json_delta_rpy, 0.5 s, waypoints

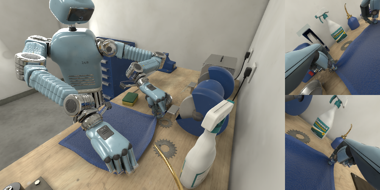R 731 215 33, 12 9 -99, 78 60 15, 0, tips 17 76 127, 18 93 128, 7 72 78, -10 64 58, -22 62 51. L 513 388 34, 14 9 -99, -84 -52 -16, 0, tips 18 -73 127, 19 -89 126, 7 -66 80, -10 -63 59, -22 -62 51. Camera 981 200 447, -83 19 -52, 21 98 3

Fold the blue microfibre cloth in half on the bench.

{"right": {"position": {"x": -15.5, "y": -19.8, "z": 22.4}, "rotation": {"roll": -0.4, "pitch": 0.3, "yaw": 0.0}, "thumb": {"thumb_x": 1.6, "thumb_y": 20.9, "thumb_z": -8.8}, "index": {"index_x": 5.0, "index_y": -24.2, "index_z": -10.9}, "middle": {"middle_x": 0.7, "middle_y": -1.2, "middle_z": -3.7}, "ring": {"ring_x": -0.4, "ring_y": 0.8, "ring_z": -0.3}, "little": {"little_x": 0.6, "little_y": 0.0, "little_z": -0.2}}, "left": {"position": {"x": -15.9, "y": -20.5, "z": 21.3}, "rotation": {"roll": -2.5, "pitch": 4.0, "yaw": -1.0}, "thumb": {"thumb_x": 0.8, "thumb_y": -21.9, "thumb_z": -10.4}, "index": {"index_x": 4.6, "index_y": 23.8, "index_z": -10.1}, "middle": {"middle_x": 1.0, "middle_y": 0.7, "middle_z": -3.9}, "ring": {"ring_x": 0.0, "ring_y": -1.8, "ring_z": -0.7}, "little": {"little_x": 0.5, "little_y": 0.1, "little_z": 0.0}}}
